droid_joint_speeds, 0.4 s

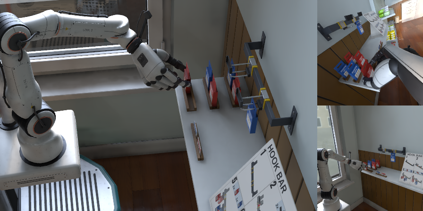R joints -29 -7 127 -94 77 158, 597 30 884, 82 -6 -57, -8 -100 0, 32, tips 22 29 176, 22 103 178, 9 62 105, -14 57 94, -31 55 85. Torso joints 240. Base. Camera 275 -1226 2085, 12 68 -72, 98 -19 -1

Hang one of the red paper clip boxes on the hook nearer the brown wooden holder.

[0.01, -0.05, -0.06, 0.03, 0.04, -0.14, 0.90, 0.002, 0.042, -0.010, 0.006, -0.044, -0.010, 0.000, 0.000, -0.020, 0.000, 0.002, -0.014, 0.003, 0.005, -0.016, 0.000, 0.000, 0.000, 0.000]
